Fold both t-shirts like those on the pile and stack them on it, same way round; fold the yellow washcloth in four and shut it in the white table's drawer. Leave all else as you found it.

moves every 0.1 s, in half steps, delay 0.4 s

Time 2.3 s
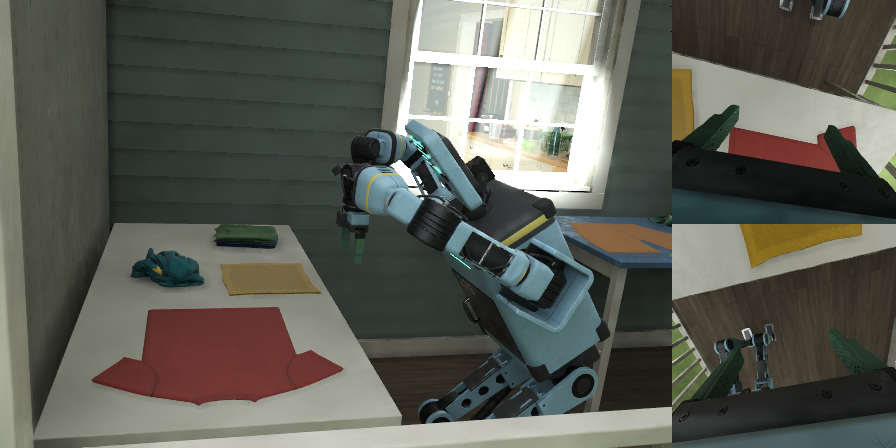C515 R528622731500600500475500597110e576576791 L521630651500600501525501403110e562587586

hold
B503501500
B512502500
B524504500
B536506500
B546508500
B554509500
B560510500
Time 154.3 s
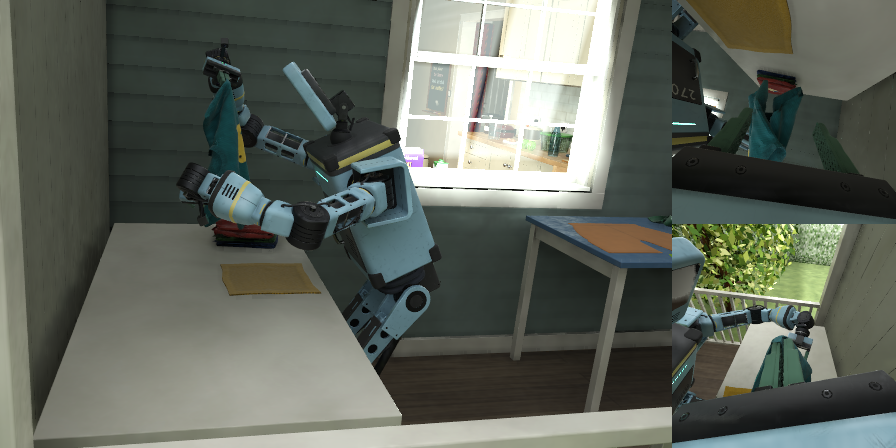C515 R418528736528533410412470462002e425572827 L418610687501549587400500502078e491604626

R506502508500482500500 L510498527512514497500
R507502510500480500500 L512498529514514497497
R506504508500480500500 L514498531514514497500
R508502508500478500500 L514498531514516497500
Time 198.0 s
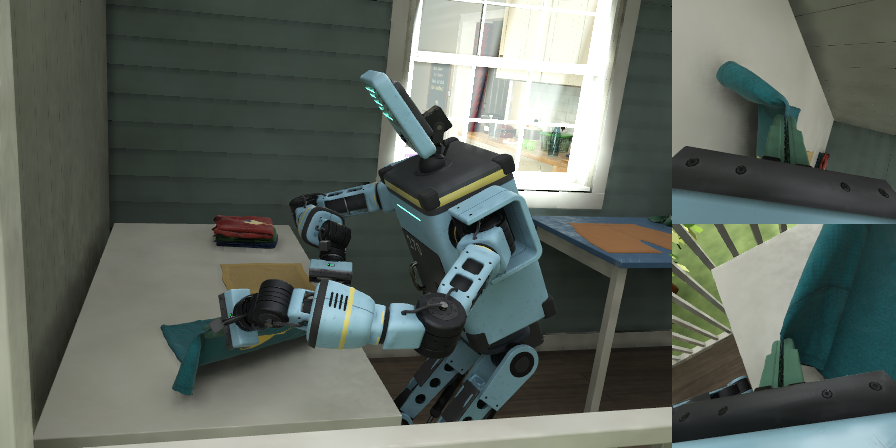C515 R508658620496572431400500505002e486621732 L445645551434554551473419551003e558620524

R530508492502496500500 L533524488500494500500
R530506494502498500500 L533522490500494500500
R532504492502498500500 L531520490500494502500
R530504492502498500500 L531520490500492502500
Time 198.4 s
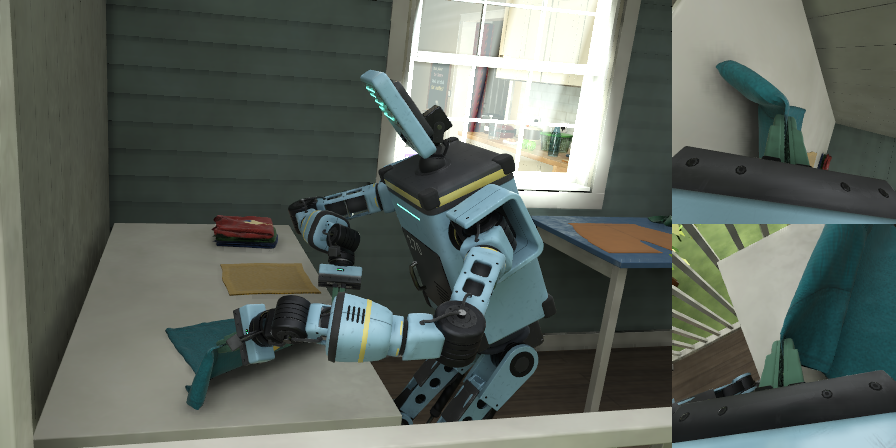C515 R514660618498574433400500503002e486623727 L453651547432554549471418550003e567622521

R530504492504498500500 L531520490500492502500
R530504494 L530520492498492500500
R532504492502498500500 L529520490498494500500
R522504495 L522514493500496500500
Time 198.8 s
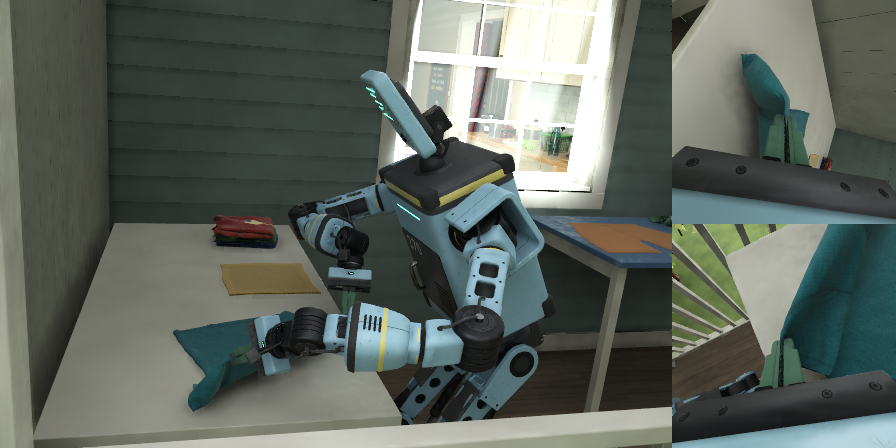C515 R521661616499575434400500501002e487626722 L460656545429553546470418548003e576623518

L510504497
hold
hold
hold
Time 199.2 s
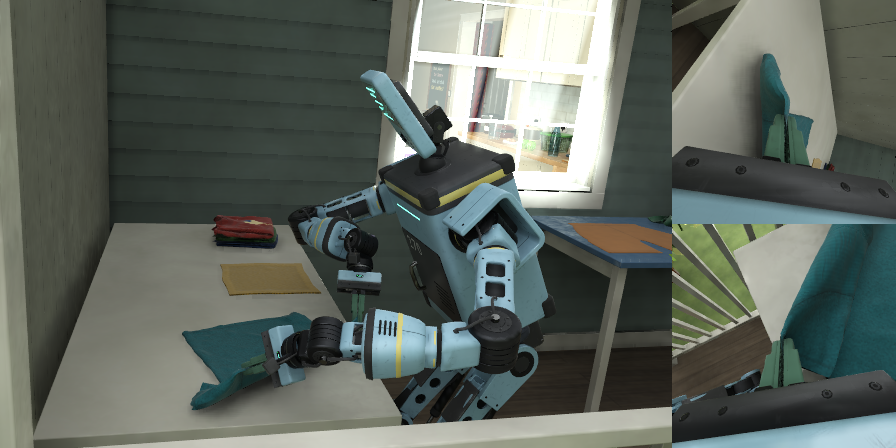C515 R527662615499576435400500500002e488628717 L467660542427554542467418548003e583622516

hold
hold
hold
hold
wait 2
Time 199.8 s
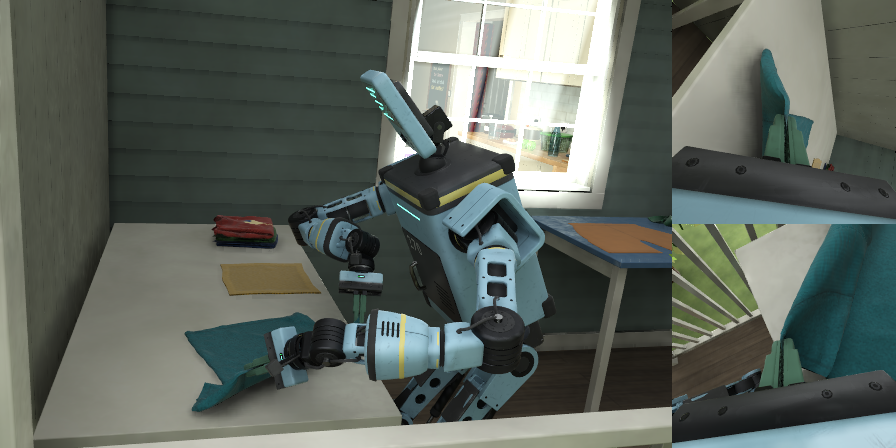C515 R527663615499576436400500501002e488629716 L467660542426553542467418547003e585622516

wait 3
R502508498506510500500 L500508498
R502516496510520499500 L500516494502500502500e500502500
R502520494512522499500e506512462 L502520492
R502520496512522497500e508510461 L502518492502500502500
R502520496512524497500e510512461 L502518494502502502500
R502520496512524497500 L500518494504502500500
R502520496512524497500 L502518494
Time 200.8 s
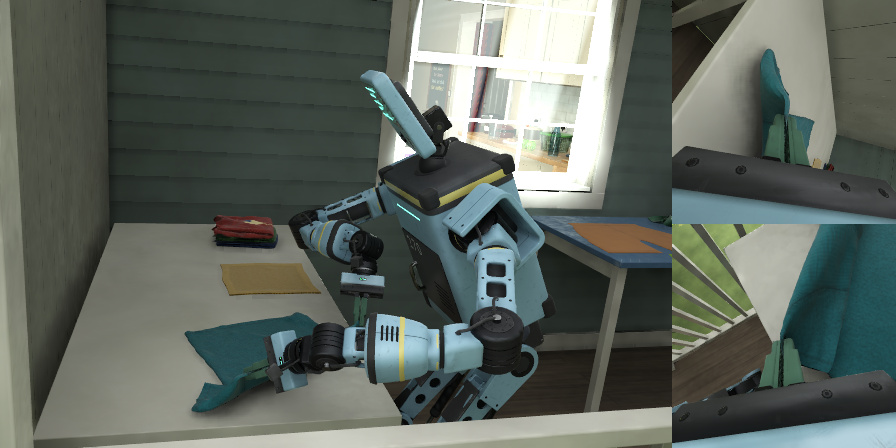C515 R528665614494579439400500510002e488630712 L467663542426553542468418547003e584622516

R500520496512524497500 L502518494502500500500
R502520496512524497500 L502518494502502502500
R502518494510522495500 L500518494502502502500
R502518494510524495500 L500518494
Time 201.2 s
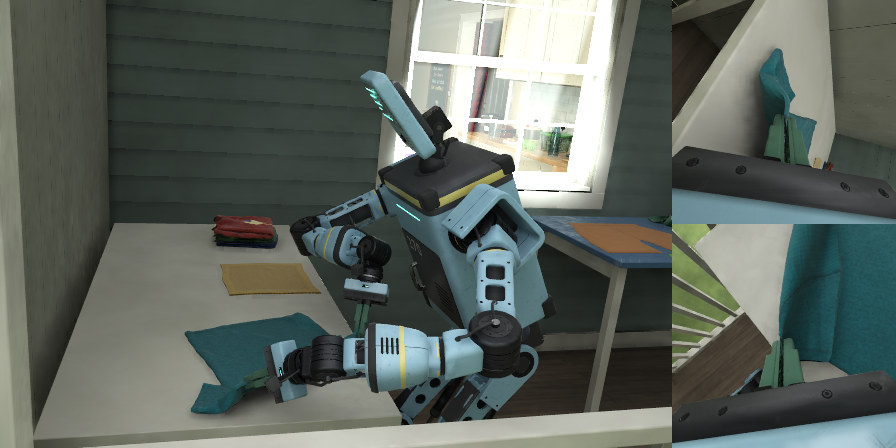C515 R528669613486584448404500527002e490633704 L467667540426552544468417545003e584624516

R500518496510522495500 L500518494504500500500
R500512498506514498500
L500502498
hold
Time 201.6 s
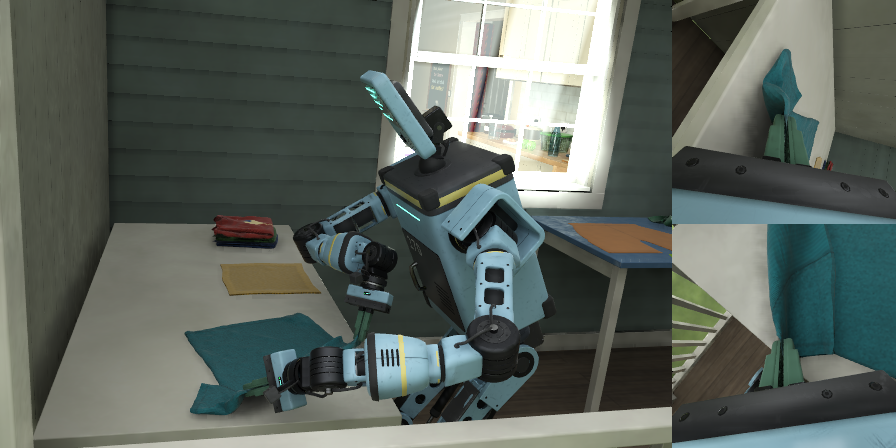C515 R528673612480589458410500543002e494636697 L467670539426550545470416544003e584627518

hold
hold
hold
L500500500
R504500498 L500500498
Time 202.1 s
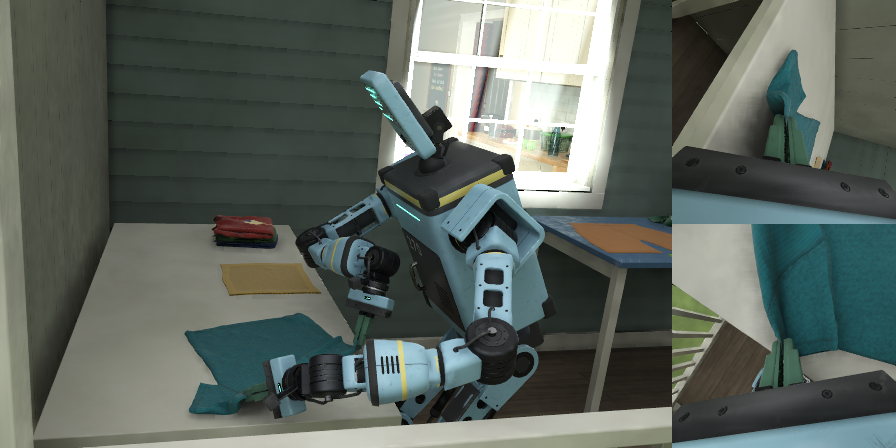C515 R528675611478590463414500551002e496638694 L468672538427550546469415543003e584629518

R510498493502504498500 L498500496500502500500
R515498489502506498500 L494500494
R517498487500506500500 L494500494500502500500
R515500489500506500500 L494500494500502498500
R515498489500506500500 L494500494502502498500
R517498487500506500500 L496500494
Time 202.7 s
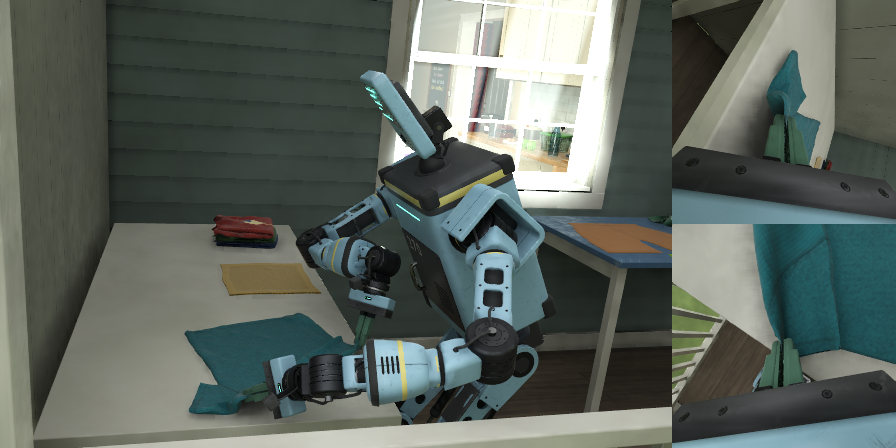C515 R529675611478591464414500552002e496638693 L467672538427550546470415543003e583629519

R517498487500506500500 L496500494500502500500
R514498491500504500500 L496500494500502500500
R508500496
R502500500500502500500
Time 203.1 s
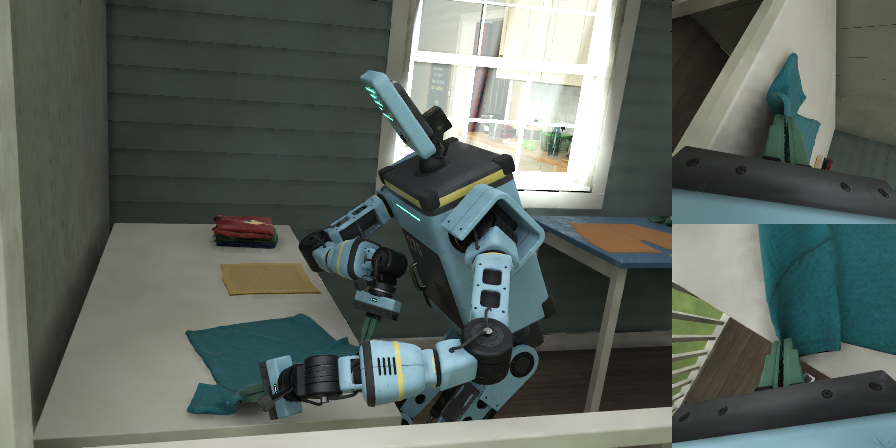C515 R532675608477591465417500555002e499640688 L466672537428551548469415544003e581629519

hold
hold
hold
hold
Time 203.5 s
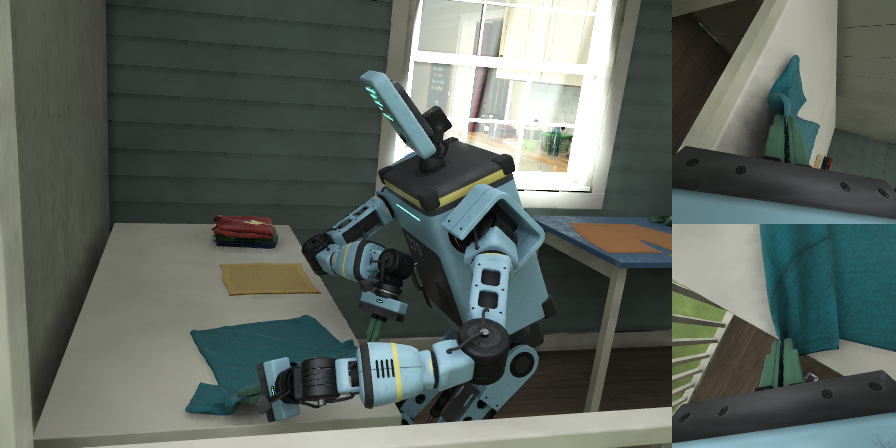C515 R535674606475591466418500558002e501640684 L465672536429551549470415544003e580630520

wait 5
R500500500500500500511
R500498500500500500524
R500492502
R498486502500500500510e494488496
R498476504504506498500
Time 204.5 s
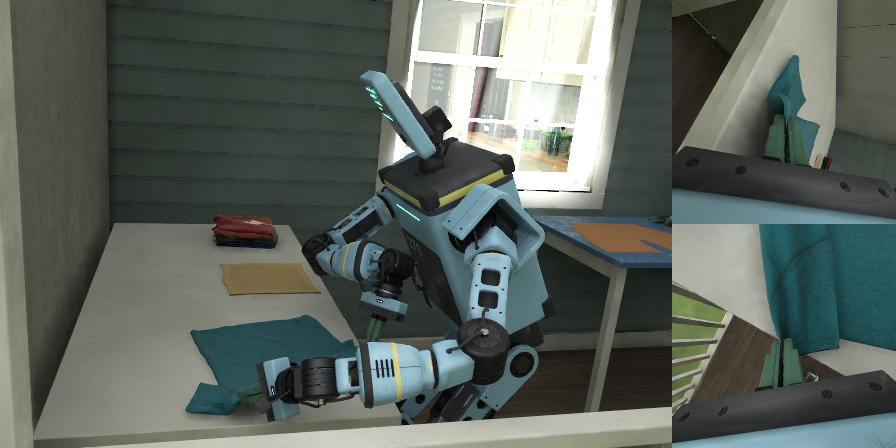C515 R535674606475591466419500558002e501640684 L465672536429551549470415544003e580630520

R496468506506512494500
R491462511508514494500e489474489
R485460515508514494500e477456491
R477464519508514494500e472452500
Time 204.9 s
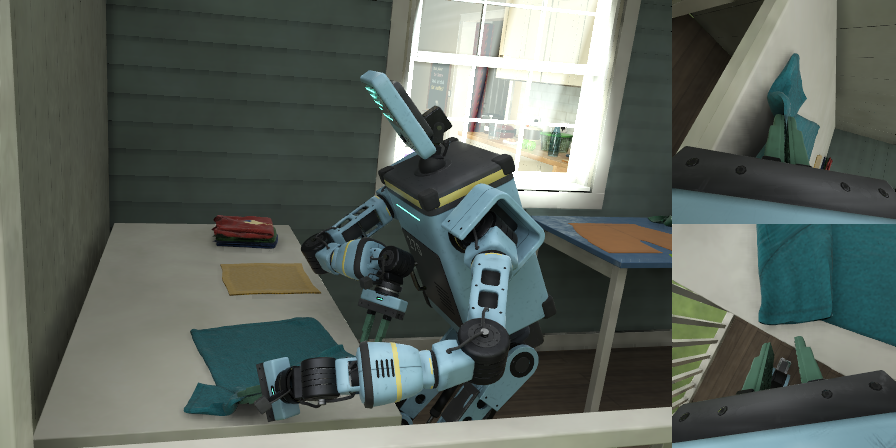C515 R535672607475591466419500558028e501639684 L465672536429550549470415544003e580630520

R471472524508516494503e471456510
R465478526508516494500e469456520
R462482528508516492500e468456528
R458482530508516492500e468454532
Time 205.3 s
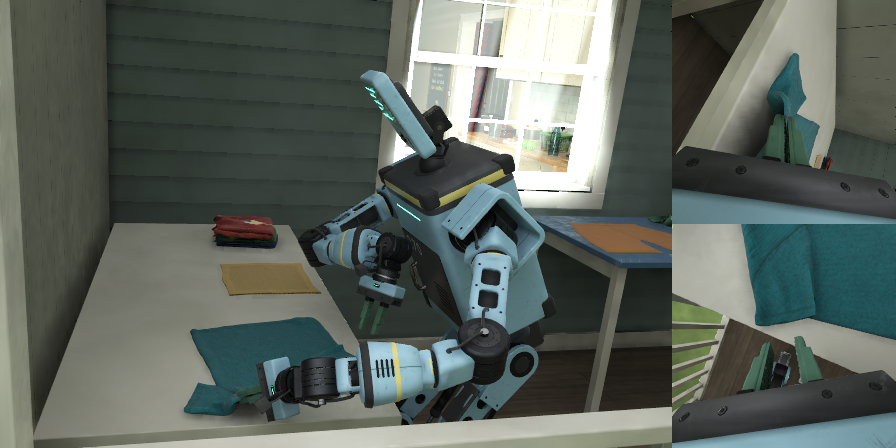C515 R533664609477593473425500567028e498634682 L465672536429550549470415544003e580630520

R458482530508516492500e470454532
R460482528508516492500e474452532
R464484528508514494500e478456531
R477488517504510496500e487472519
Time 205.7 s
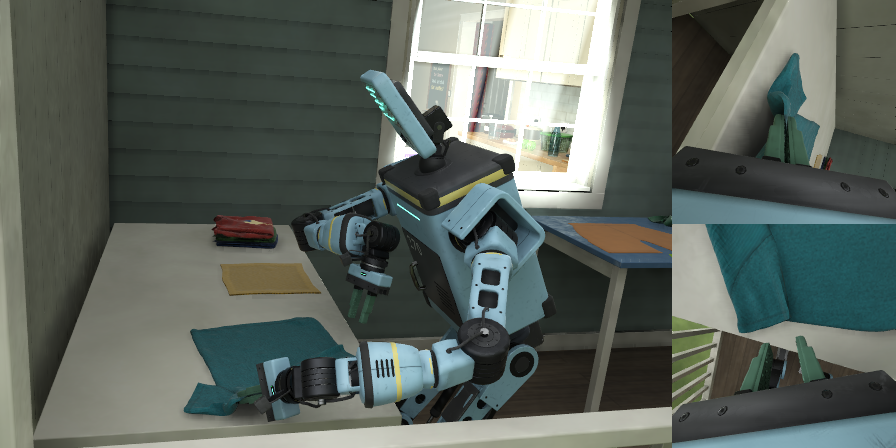C515 R525659615479596481434500575031e492624685 L465672536429550549470415544003e580630520

hold
hold
hold
hold
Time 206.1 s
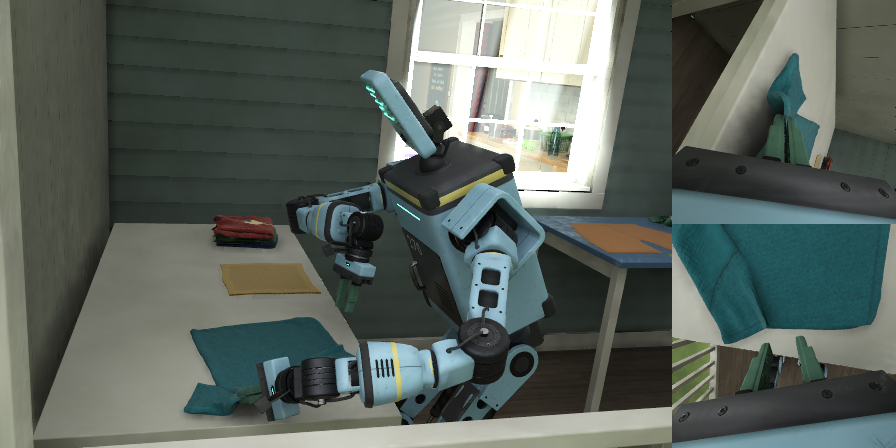C515 R517656621482598488443500582031e486614692 L465672536429550549470415544003e580630520

hold
R498500502 L498500502
R496500504 L494500504 B499502501
R494500508 L492500508 B498504501
R492500508 L491500511 B497505502
R491500511 L489500513 B497506502
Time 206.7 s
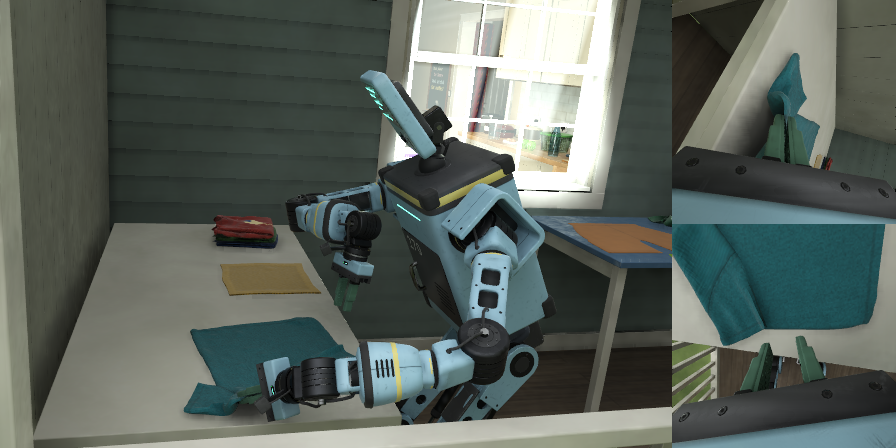C515 R516655621483598488443500582031e486613693 L465672536429550549470415544003e580630520

R487500515 L485500517500502500500 B497507503
R485500519500502500500 L481500519 B496508503
R485500521 L479500521 B495510503
R485500521500502500500 L479500523 B494511504
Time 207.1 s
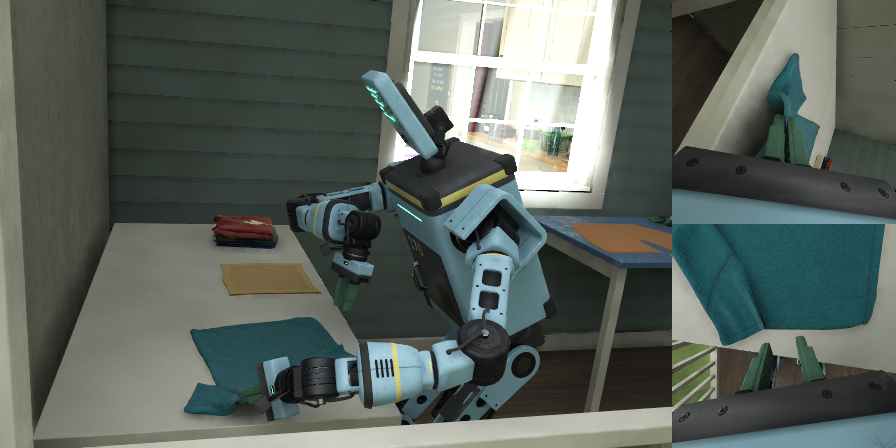C515 R516655622483598488443500582031e486613694 L465672536429550549470415544003e580630519

R481500523 L478500527500502500500 B494512504
R479500525500502500500 L476502529e472500508 B494512504
R478500527 L472500530500502500500 B494513505
R476500527500502500500 L472500532 B493513505
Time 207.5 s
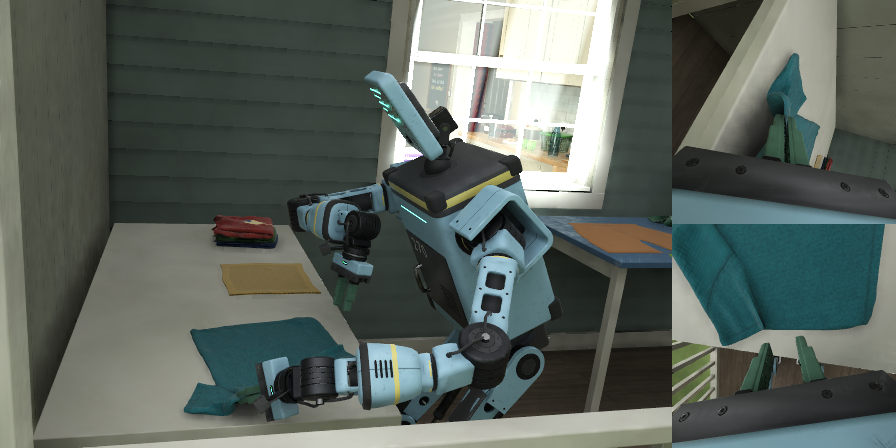C515 R516655622483598488443500582031e487613694 L465672536429551549470415544003e580631517

R478500527 L472500532500502500500 B493514505
R478500529500502500500 L470500532 B492515505
R474500532 L468500534502502500500 B492515506
R476500531502502500500 L470500534 B493515505
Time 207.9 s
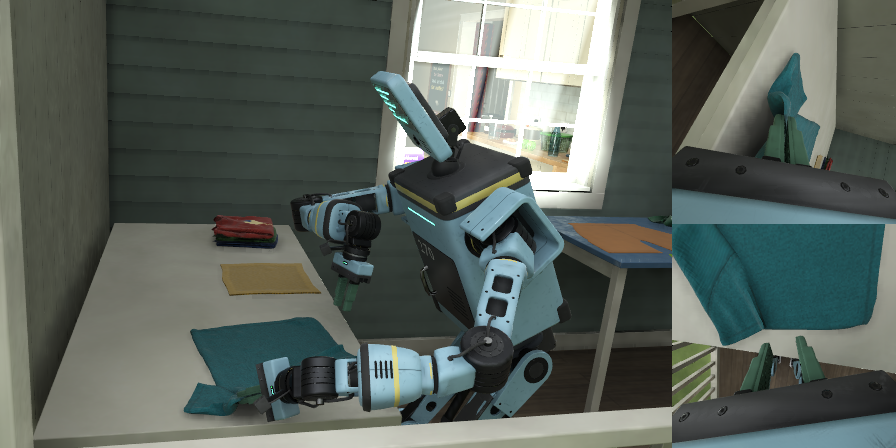C515 R516655622483598488443500582031e489613696 L465672536429551549470415544003e581632515

R476500531e498490538 L468500534500502500500 B493515505
R474500530500504502500e498490540 L468500534 B492515505
R476500529e500494540 L470502532500502500500 B492514506
R478502531500502500500e500498540 L472498534 B493514505
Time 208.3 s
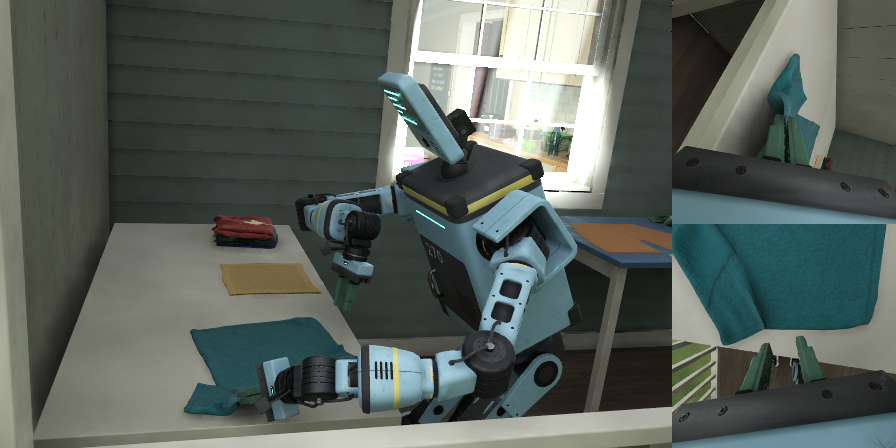C515 R516655621483598488443500582031e493613697 L465672536429551549470415543003e581633513

R476500529 L472498534500502500500 B493514505
R475500525500502500500 L472502532 B493514505
R479498525 L474498528 B494513505
R481500525500502500500 L475500525500502500500e473494516 B494512504
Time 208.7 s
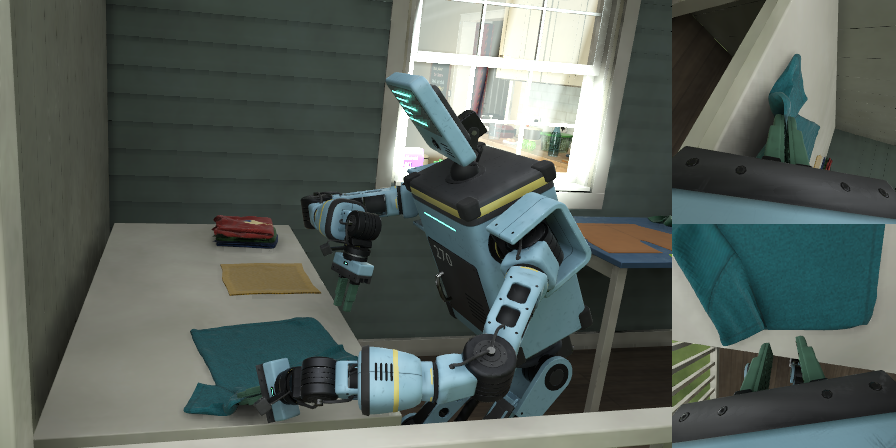C515 R516655621482598488443500582031e497612699 L465672536429551549469415543003e581634511

R481502523 L475500523 B494511504
R483502521500502500500 L479500523 B495510504
R487500519 L483500521 B496508503
R487500515 L483500517500502502500 B496507502
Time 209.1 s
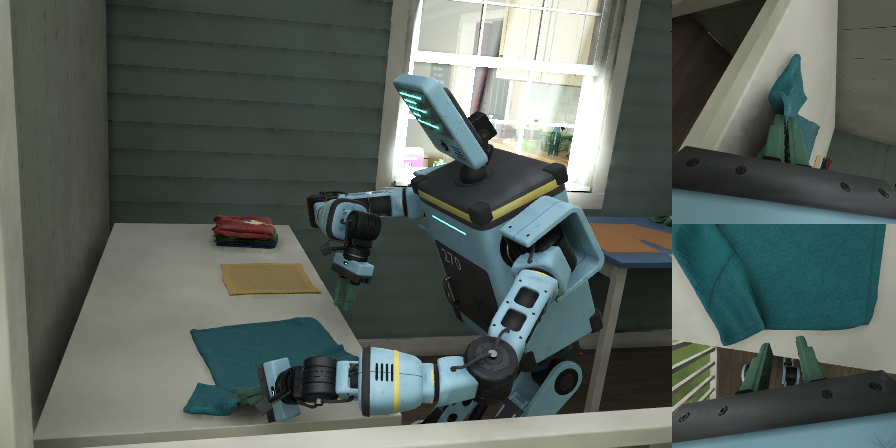C515 R516655621483598488443500582031e501611701 L466672536429551548469415543003e582635510

R489500513 L485500515 B497507502
R491500511 L489500513 B497506502
R494500506500502500500 L492500506 B498504502
R496500506 L496502506
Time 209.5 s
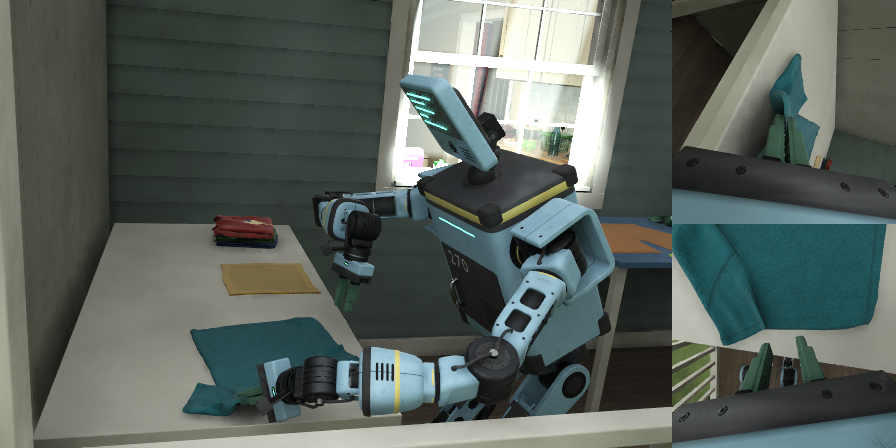C515 R517655621483598488443500582031e504611702 L466672535429551548469415543003e582634509

L496500504 B500501500
hold
hold
hold
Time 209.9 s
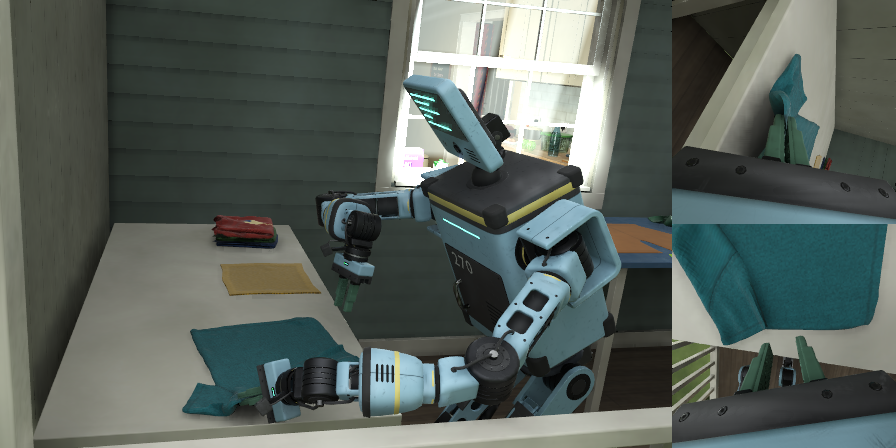C515 R517656621483598488443500582031e507610702 L466672535428550549470415543003e582634509

hold
R499520486506494494500
R500540470509490487500
R502550464511488485500
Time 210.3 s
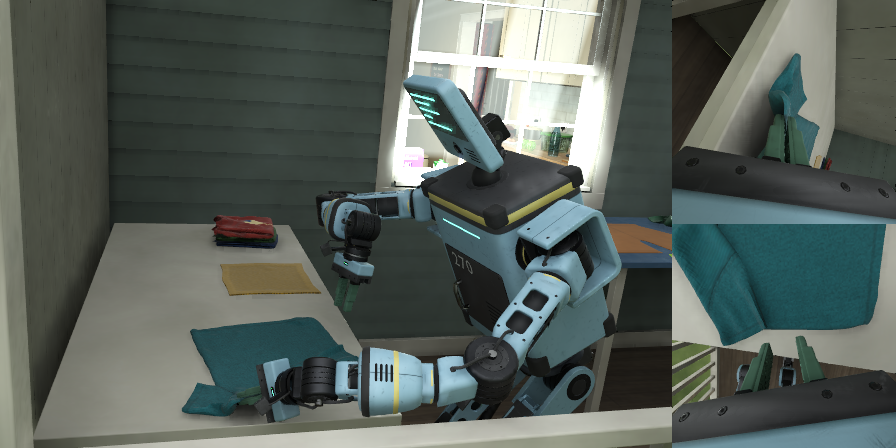C515 R516656621483598488443500582031e507610702 L465672535428550549470415543003e582634509

R502548466511488485500
R502546470511488485500
R501542474511488487500
R501538480508492492500
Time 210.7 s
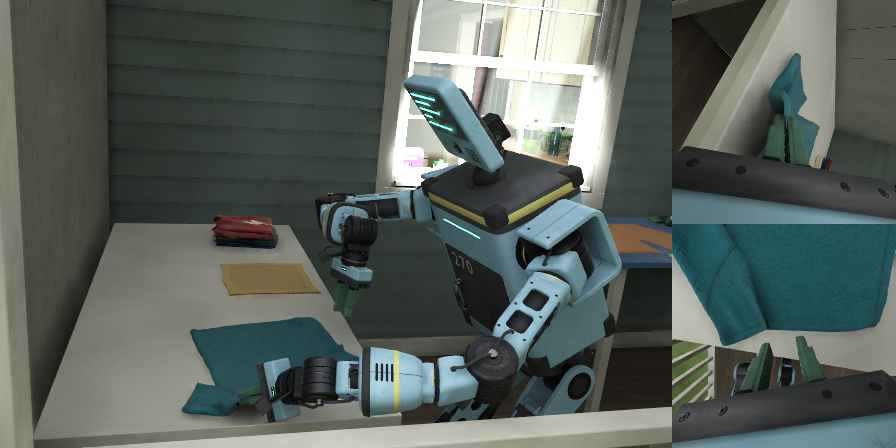C515 R516660618488599491440500580031e506612698 L465672535428550548470415544003e582634509

R501532486
R500526492
R500524498
R500522498
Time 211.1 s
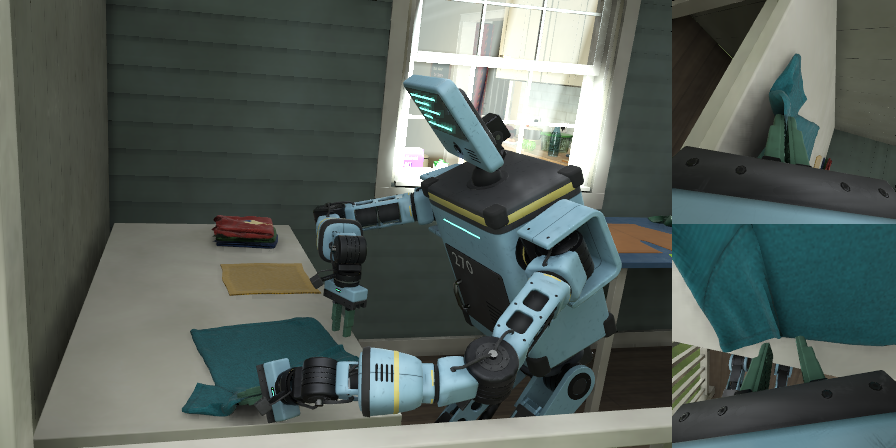C515 R517670612499600499433500574031e506617689 L465672535428550548470415543003e582634509

R500520498500500500494
R502512496
R506506494500500500492
R506500494
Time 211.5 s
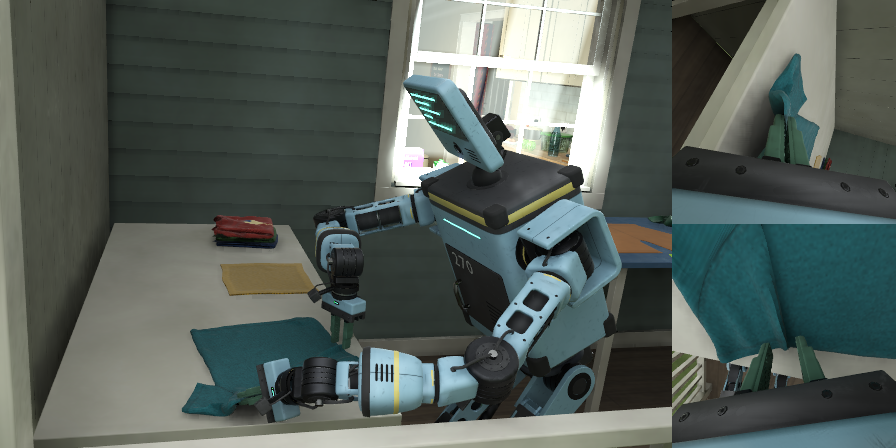C515 R517676609500600500432500574031e507620686 L465672535428550548470415543003e582634509

R506500494500500500492
R506500494
R506500494500500500497
R506500496
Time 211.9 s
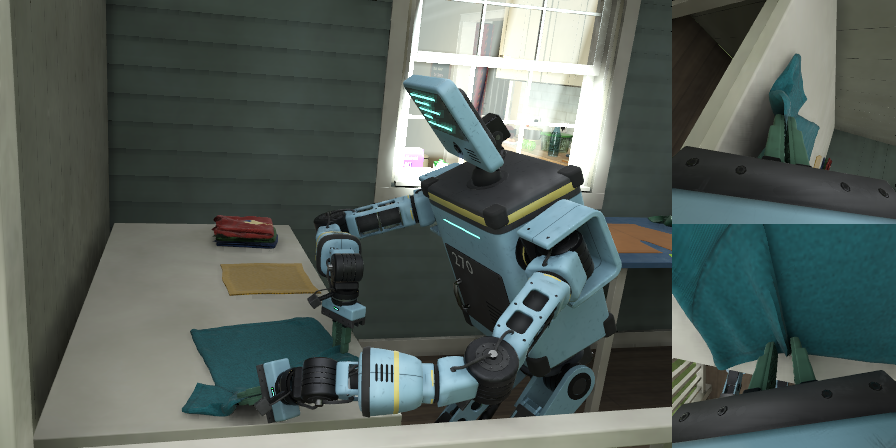C515 R517679609500600500432500574017e508622685 L465672535428550549470415543003e582634509

R506500496500500500504e498494496
hold
hold
R500500498498500500497
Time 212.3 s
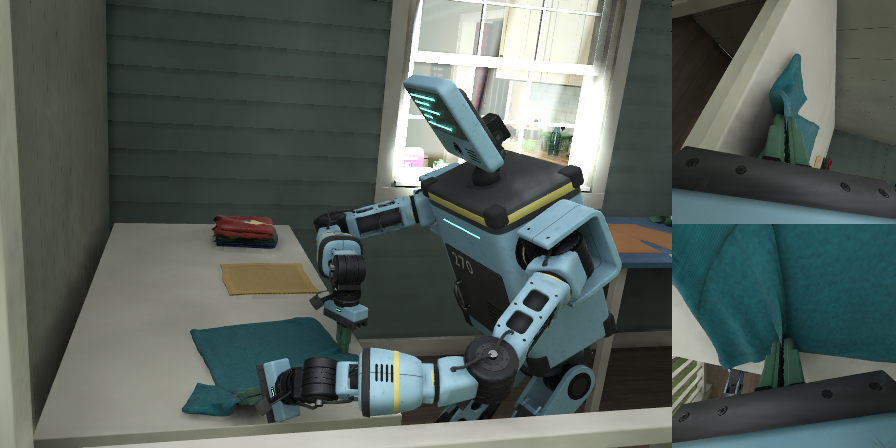C515 R518679607500600500432500573003e508622684 L465672535428550549470415543003e582634509

hold
R500500500
hold
hold
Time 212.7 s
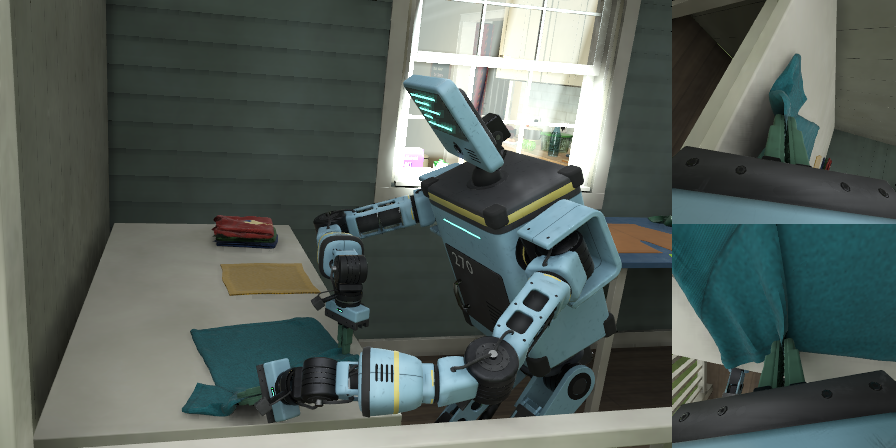C515 R519679607500600500432500574004e508621683 L465672535428550549470415543003e582634509

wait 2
R500494500
R502484498
R504474496
R504472496
R504474496
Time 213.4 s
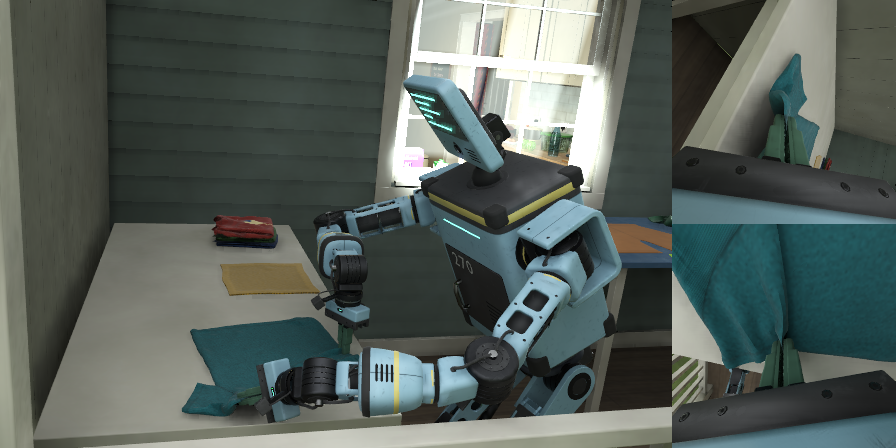C515 R519679607500600499432500574002e508622683 L465672535428550549470415543003e582634509

R504474496
R504478496
hold
hold
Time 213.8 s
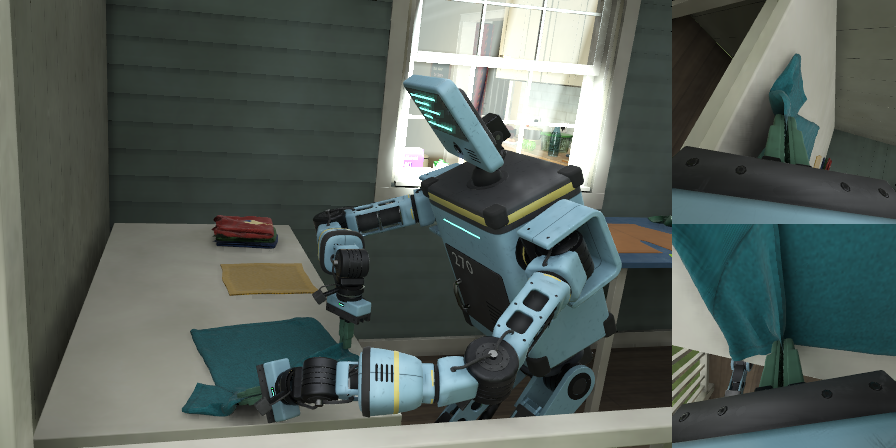C515 R520674606500600499432500573002e507620683 L465672535428550549470415543003e582634509

hold
hold
R510484491500500502500
R519470483500500504500
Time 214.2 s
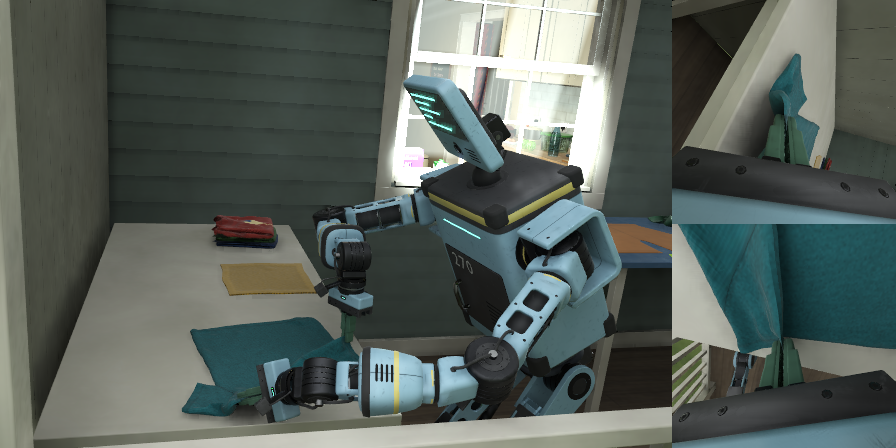C515 R520670605500600499432500574002e506618682 L465672535428550549470415543003e582634509

R525466477498500506500
R527470476
R527474474500500504500
R527480474500500506500
R528486472500500506500
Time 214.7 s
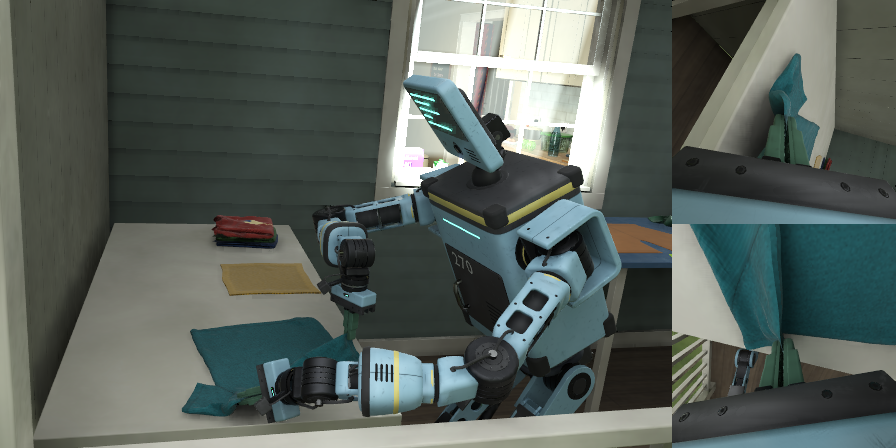C515 R522667604499600499432499574002e506617679 L465672535428550548470415543003e582634509

R530488472502500506500
R528492472502500506500
R528496472500500506500e508490457
R528500472500500504500
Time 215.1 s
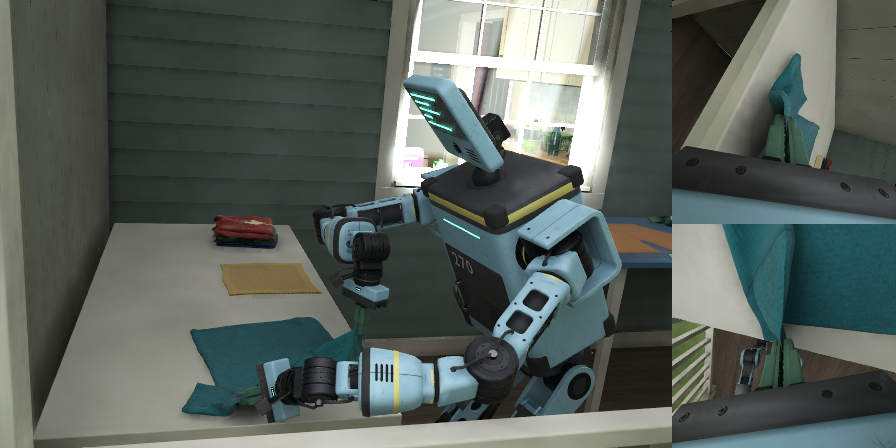C515 R528661598495600499432497574002e506614672 L465672535428550549470415543003e582634509

R528506472502500504500
R528512470502500506500
R530514472500500506500
R528516472500498506500
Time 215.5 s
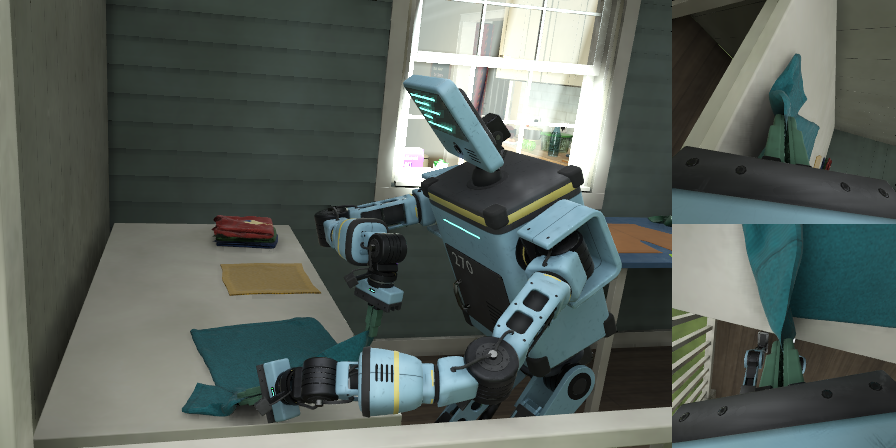C515 R534659592490600500433493574002e508613662 L465672535428550549470415543003e582634509

R527518474
R525522477500500504500
R523526481
R521528481498500504500
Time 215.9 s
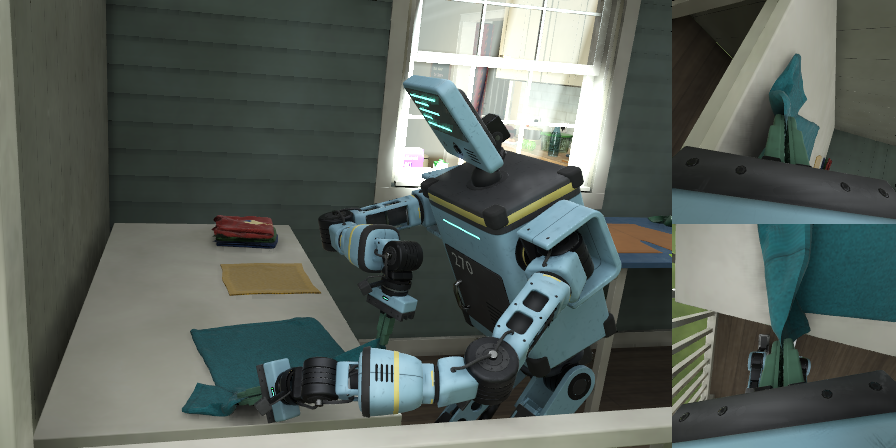C515 R541661586486599501433490573002e511613653 L465672535428550548470415543003e582634509

R519528481498500504500
R519528483500500504500
R517526485
R512518491498498502500
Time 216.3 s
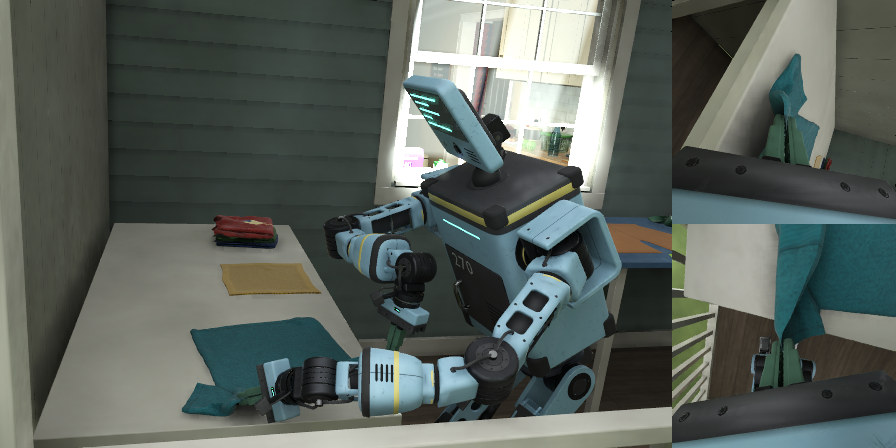C515 R546666581484599502433488573002e515616646 L465672535428550548470415543003e582634509

hold
R500500500500500500500
hold
hold
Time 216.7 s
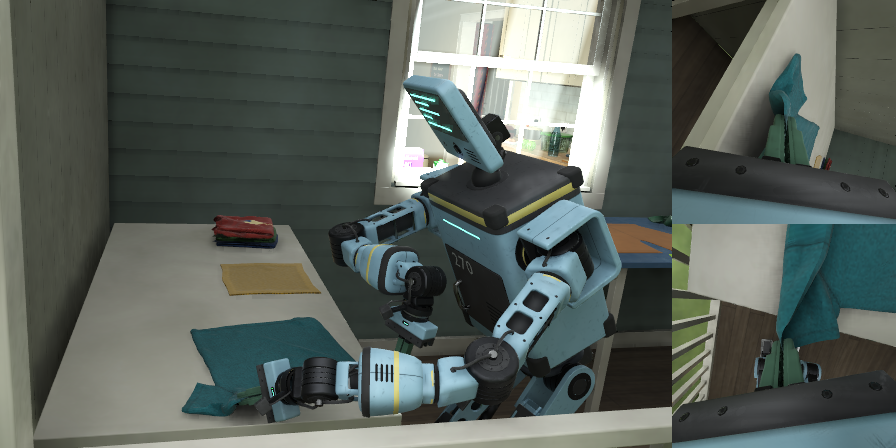C515 R550672577481598501433486573002e519619641 L465672535428550548470415543003e582634509

hold
hold
R504504494 L500502498502498502500
R507510490502500502500 L502504494502494506500
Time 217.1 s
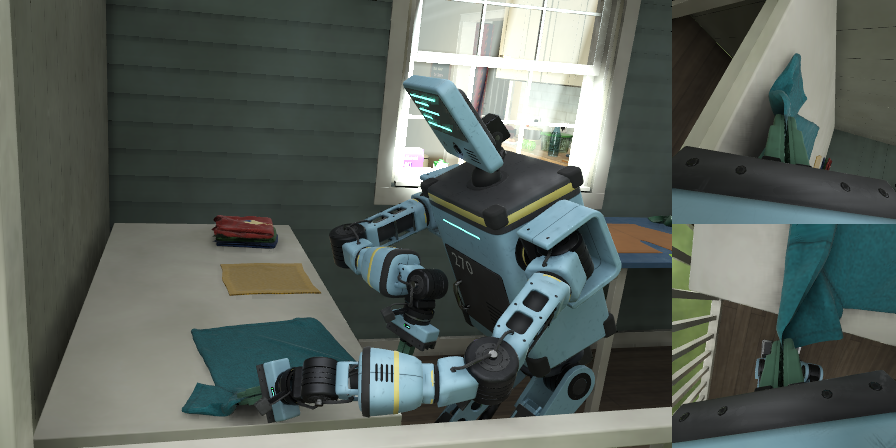C515 R550673577481598501433486573002e519619641 L465672535428550549470415543003e582634509

R509512487 L504506492502492508500
R509510485502500502500 L504504492504492508500
R509510485502500502500 L502504494504492506500
R509512485502500504500 L502504494504492506500
R507512488e513496483 L502504494502494506500
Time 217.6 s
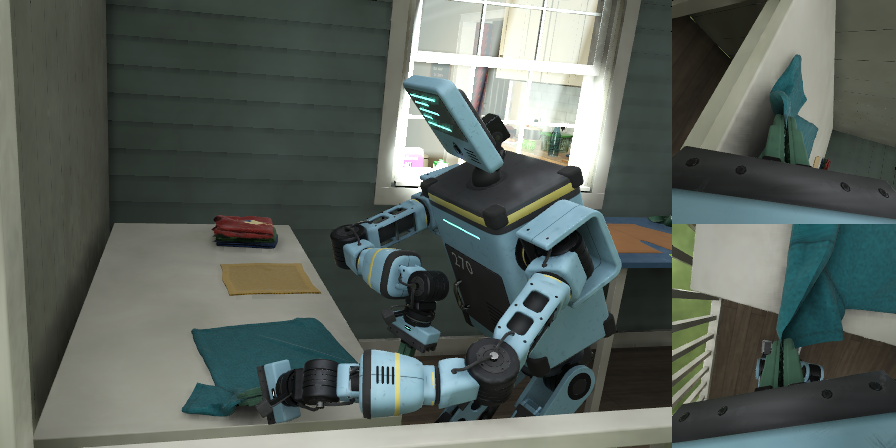C515 R551674576480598501433486573002e520620640 L465673535427549547471414542003e583635509

R509510487502500502500 L504506492502494506500
R509510485 L502504492504492506500
R507512488502500502500 L504508494504492506500
R504506492
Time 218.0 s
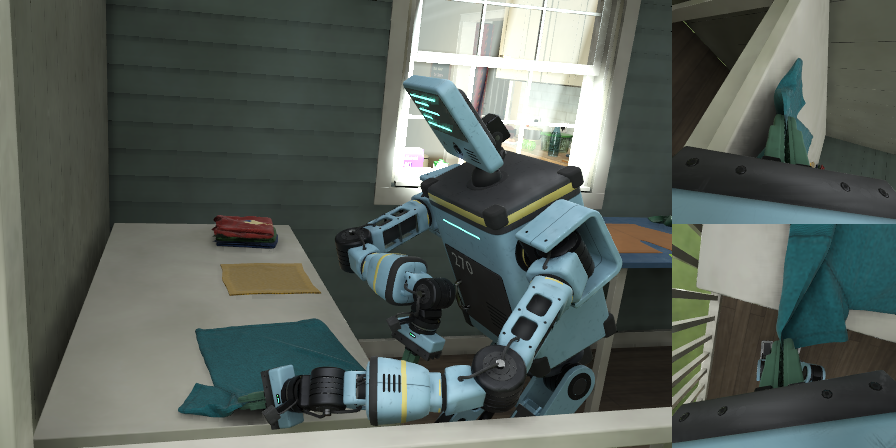C515 R553676572478598503433483573002e523621636 L466674533422544544472412538003e586638508

hold
hold
L500500500
hold
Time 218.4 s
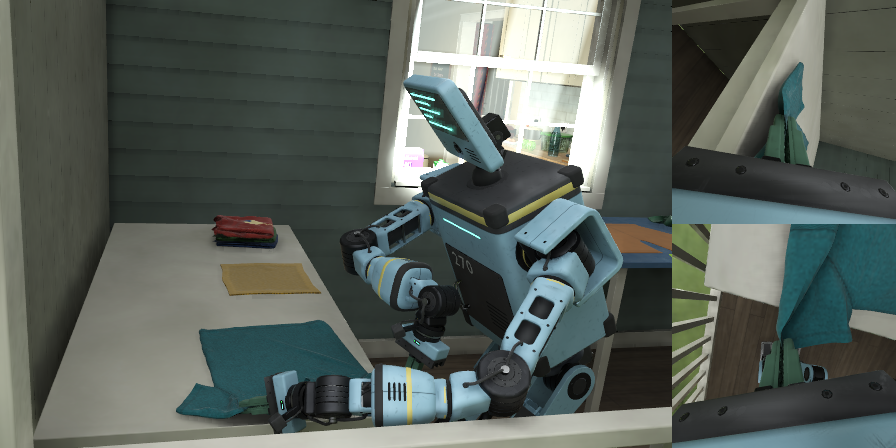C515 R555679570477597504434481572002e526620633 L467675532418539541474410534003e588640509

L500500500500500500510
L500500500500500500506
L500498500500500500505
L500496500
L500496500500500500504
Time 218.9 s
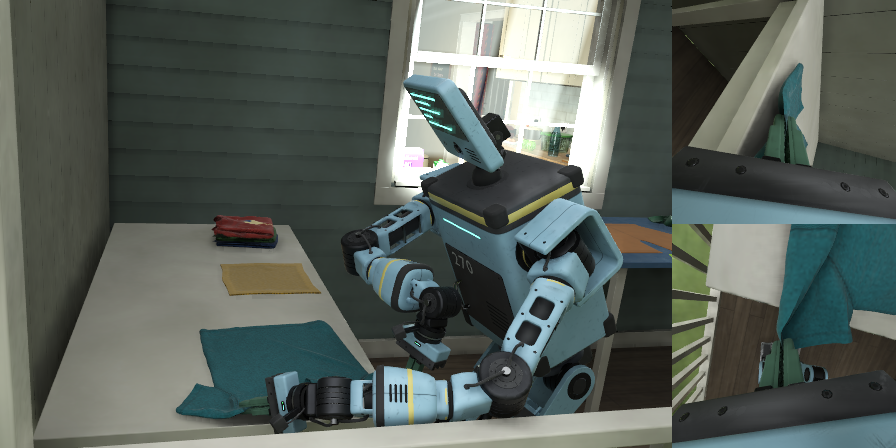C515 R555679569477597504434481572002e526620632 L467675532417539541475409534003e589641509

L512492495
L529488486500500500505
L539482484
R502500500 L539476486500500500504
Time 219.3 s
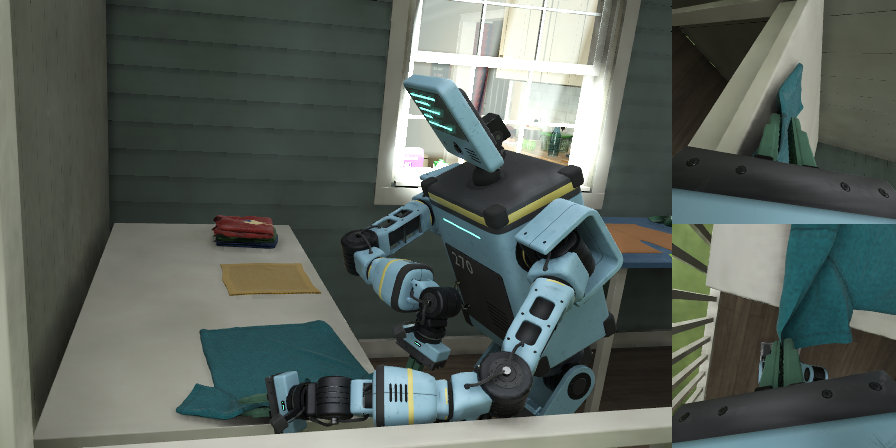C515 R555679569477597504434481572002e526620632 L467675532417539541474409534013e589641509

R500500498 L500500498
L500498500
hold
hold
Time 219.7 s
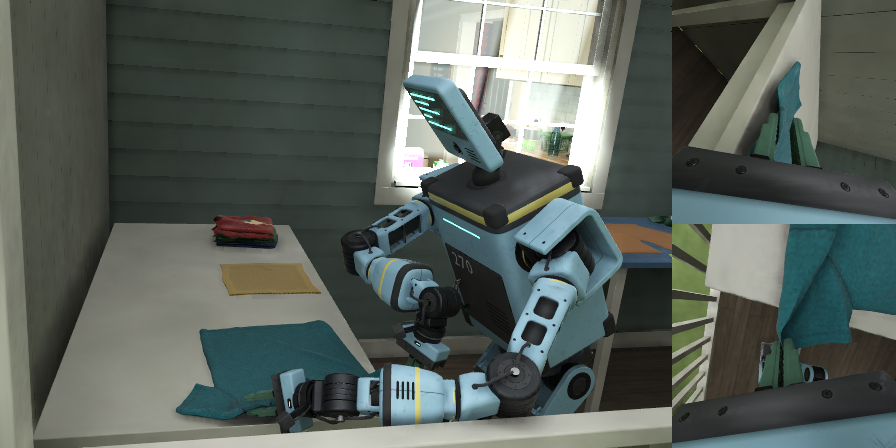C515 R555679570477597504434481573002e526620632 L470673531417539541474410534018e592640506

hold
L498498500490500493505
L498494500481500485500
L500490498477500483500
